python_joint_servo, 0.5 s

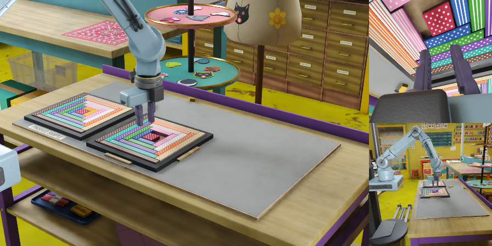R joints 4 49 -23 105 23 39 45, 539 -172 779, -1 0 -100, -98 21 1, 25. Torso joints 475. Base. Camera -443 -1038 1352, 72 55 -41, 61 -80 -1
arm.servo_j([0.063, 0.857, -0.404, 1.827, 0.395, 0.679, 0.780])
arm.gripper.move(0.025)
torso.move(0.475)
base.move(0.000, 0.000, 0.000)

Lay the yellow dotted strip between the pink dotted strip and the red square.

arm.servo_j([-0.175, 1.018, -0.588, 1.526, 0.455, 0.955, 1.324])
